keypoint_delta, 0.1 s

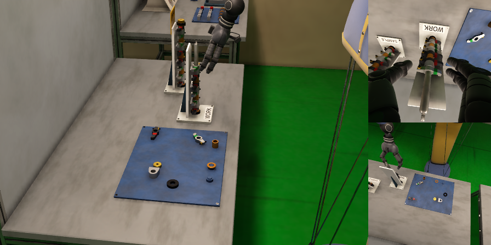R 92 771 1808, -38 92 9, -9 6 -99, 83, tips 0 -53 177, 15 51 178, -15 53 178. Base. Camera 1022, 0 51 86, 100 0 0

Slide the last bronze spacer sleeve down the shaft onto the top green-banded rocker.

R514505475504503485510502512t500504500i500488500m500488500 B500500501
